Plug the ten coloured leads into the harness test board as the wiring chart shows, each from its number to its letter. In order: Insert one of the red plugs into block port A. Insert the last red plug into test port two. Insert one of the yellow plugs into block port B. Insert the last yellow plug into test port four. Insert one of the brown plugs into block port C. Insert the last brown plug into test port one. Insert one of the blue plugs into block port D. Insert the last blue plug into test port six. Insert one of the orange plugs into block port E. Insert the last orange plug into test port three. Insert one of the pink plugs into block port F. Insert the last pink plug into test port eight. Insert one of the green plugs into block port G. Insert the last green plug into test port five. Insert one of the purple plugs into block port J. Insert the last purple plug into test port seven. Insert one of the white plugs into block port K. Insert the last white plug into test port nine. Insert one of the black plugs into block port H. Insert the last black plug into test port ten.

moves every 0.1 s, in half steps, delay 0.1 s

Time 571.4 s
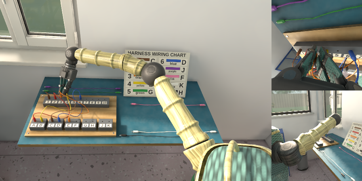C543 R417709460476585453592505462011e539644436

R499502498
R500508500
R500510500501500497500
R500508500
R501506497504500498500
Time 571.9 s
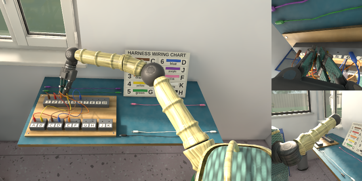C543 R417710460477585454592504462011e538645436

R499508498507500497500
R499506498515500494500
R499506498521500489500
R499508498524500490500
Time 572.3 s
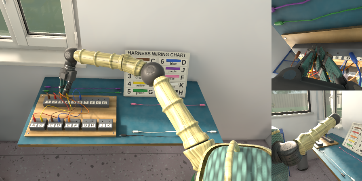C543 R417711460478588458592504462011e538643435

R500512500519500492500
R501516502510500494500
R501520502
R500522500
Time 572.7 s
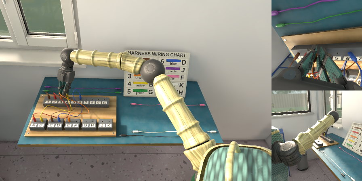C543 R417711460483593469593505462011e536638432

R500522500
R500522500
R499524498
R499528498
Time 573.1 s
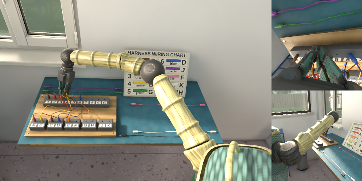C543 R417712460483593469592505462011e536638432

R498502501502500499500
hold
hold
R499502498
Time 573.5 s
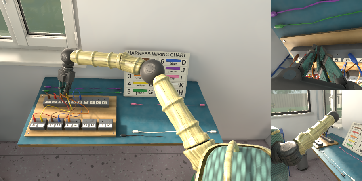C543 R417712460483593468593504462011e536638432

hold
hold
R499502498501500497500
R499500498
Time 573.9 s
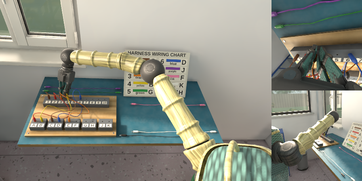C543 R417712460483594469593505462011e536638432

R499498498502500499500
R499496498
R499494498
hold
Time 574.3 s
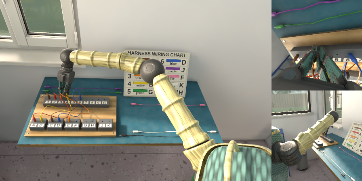C543 R417712460483594470593504462011e536637432

hold
R501498497500500500500
hold
hold
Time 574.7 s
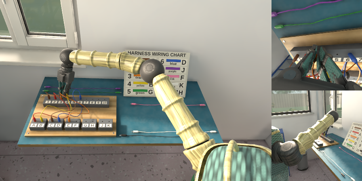C543 R417712460484594471593504462011e536637431

hold
R499498498500500500500
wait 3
R500498500500500500510
R499498498500500500507
hold
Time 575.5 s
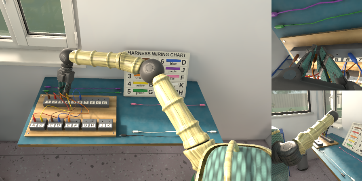C543 R417712460484594471593504462020e536637431

R502500499
hold
R501492502
R503480503498502501500
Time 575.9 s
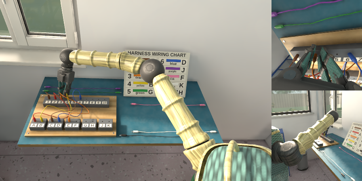C543 R417712460484594471593504462018e536637431

R508464503500506500500
R515450505501512497500
R527440504502520495500
R545438504503528492514
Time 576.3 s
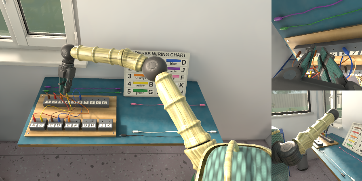C543 R419703461483594472590503456018e538633431

R572442501504534490500
R592452497504540490500
R609470497506542489500
R621484496506542487500e610432494
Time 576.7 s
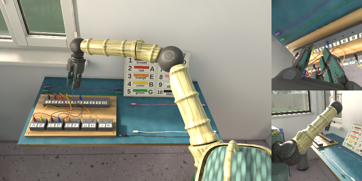C543 R436692462483596480575500433032e553617430

R628492496506542487500e610440490
R632496496506544487500e607442482
R631496494505544485500
R627496494505542485500
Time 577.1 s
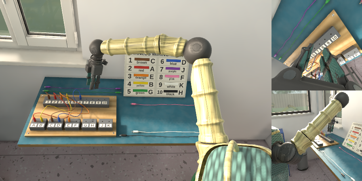C543 R464691461486598490549498413032e578603428

R625502495506542487500
R623508495506540487500
R618520498504534488500e570468471
R614532499502530488500e567480479
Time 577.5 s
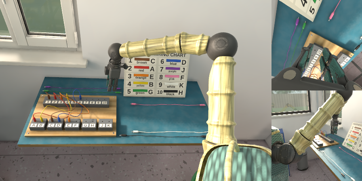C543 R491692461492600497520499402032e597592421

R607550502503522490500e561492486
R602564502503514492500
R590570503502508495500
R576568502501504497500
